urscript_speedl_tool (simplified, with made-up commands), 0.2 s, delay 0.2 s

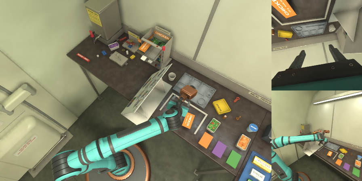R 220 932 417, 40 57 72, -87 0 49, 80. Base. Camera 2041, -6 88 47, 100 6 0

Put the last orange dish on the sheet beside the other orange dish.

speedl(in_tool([0.203, -0.149, 0.050, -0.06, 0.06, -0.03]), a=5)
rq_move(70)
set_base([0.000, 0.000, 0.00])
